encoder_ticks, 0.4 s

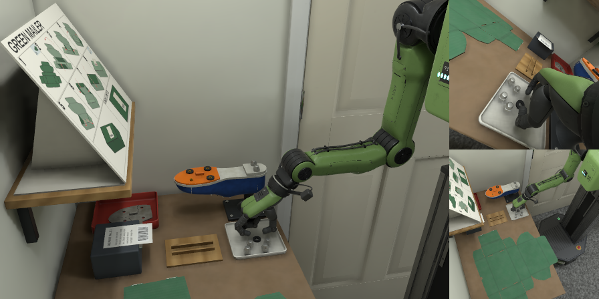R joints -9 6 104 -59 12, 437 -201 799, 0 1 -100, 99 -14 0, 18, tips 16 24 106, 17 70 107, 7 44 74, -10 40 66. Torso joints 794. Base. Camera 776 566 1494, -28 -84 -46, -95 31 0
1946,2121,3232,1381,2179,18,16,24,106,17,70,107,7,44,74,-10,40,66,794,0,0,2048

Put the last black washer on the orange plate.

1948,2118,3190,1420,2173,18,16,24,106,17,70,107,7,44,74,-10,40,65,794,0,0,2048
